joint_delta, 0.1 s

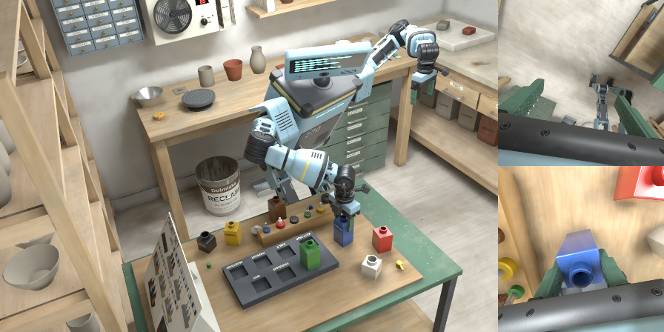R joints -35 132 51 94 108 -72 -47, 542 -329 99, 0 0 -100, 99 -10 0, 52. L joints 20 117 30 120 123 -92 40, 367 364 278, 0 0 -100, 0 -100 0, 110. Torso joints 389. Base. Camera 1330 -1248 1238, -67 46 -58, 62 78 -10

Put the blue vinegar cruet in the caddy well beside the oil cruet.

R509499502502504492500490 L501499500500500499500500 B500500500
